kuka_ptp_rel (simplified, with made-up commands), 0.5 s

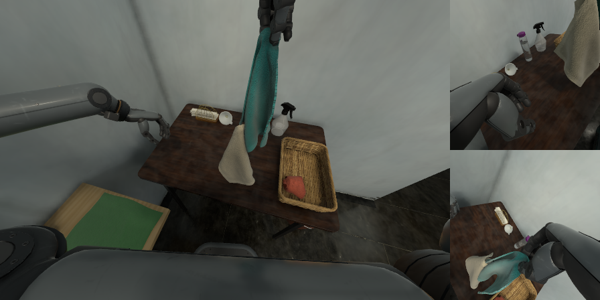R joints 108 66 -52 116 104 -103 66, 447 -65 1269, -15 -8 -99, 97 19 -16, 0, tips 16 42 122, 24 57 124, 6 58 124, -13 53 121. L joints 55 102 -62 124 118 -43 -4, 482 260 941, -23 -21 -95, -81 59 7, 23, tips 16 -27 123, 25 -67 124, 6 -67 124, -14 -67 121. Torso joints 610. Base. Head 3 53. Camera 124 4 1357, 60 3 -80, 5 -100 0

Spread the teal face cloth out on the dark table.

R: PTP_REL {A1 2.18, A2 -6.01, A3 -1.64, A4 -10.63, A5 -7.84, A6 3.31, A7 -5.49}
L: PTP_REL {A1 -2.15, A2 -13.59, A3 -0.92, A4 -12.04, A5 2.68, A6 0.34, A7 -4.71}
L: GRIP(34.6)
L: SET_thumb({thumb_x 0.4, thumb_y 5.0, thumb_z 0.0})
L: SET_index({index_x 0.5, index_y -4.8, index_z 0.0})
L: SET_middle({middle_x 0.0, middle_y -4.9, middle_z 0.0})
L: SET_ring({ring_x -0.5, ring_y -4.8, ring_z 0.1})
